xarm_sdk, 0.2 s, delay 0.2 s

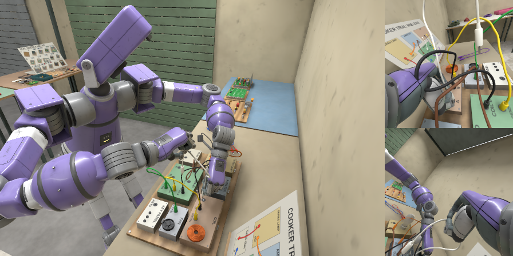R 491 65 308, 9 67 -73, 8 73 68, 0, tips 18 38 107, 19 51 108, 6 44 64, -10 42 57. L 494 141 79, -23 -27 -94, -76 65 0, 0, tips 17 -36 107, 19 -53 109, 6 -45 63, -10 -43 56. Base. Camera 868 -306 694, -60 62 -50, 71 70 1
right.set_servo_cartesian([490.5, 65.0, 307.7, 137.2, 0.6, 173.4])
right.set_gripper_position(0)
right.move_thumb(17.6, 38.3, 107.3)
right.move_index(19.1, 51.3, 108.1)
right.move_middle(6.4, 44.5, 63.5)
right.move_ring(-9.9, 42.4, 56.9)
left.set_servo_cartesian([493.9, 140.7, 79.2, 180.0, -20.5, -130.2])
left.set_gripper_position(0)
left.move_thumb(17.2, -35.9, 106.9)
left.move_index(18.8, -52.6, 108.9)
left.move_middle(6.3, -45.1, 62.6)
left.move_ring(-10.0, -43.1, 55.9)
base.move(0.0, 0.0, 0.0)

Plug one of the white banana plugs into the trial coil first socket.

right.set_servo_cartesian([490.5, 64.9, 307.7, 137.2, 0.6, 173.4])
right.move_thumb(18.0, 43.8, 104.3)
right.move_index(19.9, 46.4, 105.1)
right.move_middle(6.4, 44.5, 63.4)
right.move_ring(-9.9, 41.7, 56.8)
left.set_servo_cartesian([494.3, 140.2, 73.5, 180.0, -20.5, -130.2])
left.move_thumb(17.6, -42.2, 103.8)
left.move_index(19.8, -46.6, 104.9)
left.move_middle(6.3, -45.1, 62.5)
left.move_ring(-9.9, -42.3, 56.7)
base.move(-0.2, 0.1, 0.0)
